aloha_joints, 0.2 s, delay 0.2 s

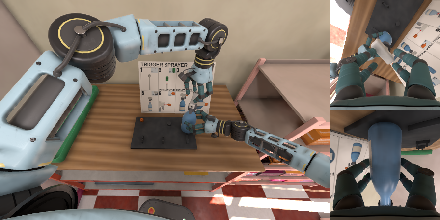R joints 57 45 -90 86 -17 24 -16, 526 -35 93, 30 89 -33, -95 32 0, 56, tips 19 -36 130, 19 37 131, -19 37 131, -19 -37 131. L joints 113 -1 -113 59 -59 83 95, 529 -28 271, 0 0 -100, 76 65 0, 36, tips 19 26 131, 19 -26 131, -19 -26 131, -19 26 131. Torso joints 751. Head 12 50. Camera 130 14 627, 63 13 -77, 21 -98 0
[1.965, -0.022, -1.969, 1.032, -1.026, 1.452, 1.654, 0.32, 0.019, 0.026, 0.131, 0.019, -0.026, 0.131, -0.019, -0.026, 0.131, -0.019, 0.026, 0.131, 0.997, 0.785, -1.572, 1.501, -0.289, 0.420, -0.282, 0.50, 0.019, -0.036, 0.130, 0.019, 0.037, 0.131, -0.019, 0.037, 0.131, -0.019, -0.037, 0.131, 0.751, 0.208, 0.871]

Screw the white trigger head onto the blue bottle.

[1.986, -0.048, -2.077, 1.043, -0.939, 1.377, 2.301, 0.32, 0.019, 0.025, 0.131, 0.019, -0.026, 0.131, -0.019, -0.025, 0.131, -0.019, 0.026, 0.131, 1.000, 0.786, -1.574, 1.503, -0.290, 0.419, -0.279, 0.37, 0.019, -0.004, 0.121, 0.019, -0.013, 0.109, -0.018, -0.013, 0.108, -0.019, 0.013, 0.109, 0.750, 0.208, 0.871]
